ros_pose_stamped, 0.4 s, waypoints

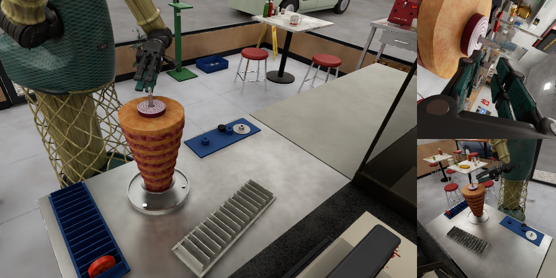R 628 -287 393, 34 -90 -27, 18 -22 96, 27. Camera 1090 -871 744, -31 73 -60, 90 42 5
pose: {position: {x: 0.6279, y: -0.2867, z: 0.3929}, orientation: {x: 0.775, y: 0.181, z: 0.082, w: 0.600}}
gripper: {position: 0.0268}

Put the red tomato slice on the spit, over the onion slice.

pose: {position: {x: 0.6242, y: -0.3891, z: 0.3881}, orientation: {x: 0.842, y: 0.254, z: -0.010, w: 0.475}}
gripper: {position: 0.0298}
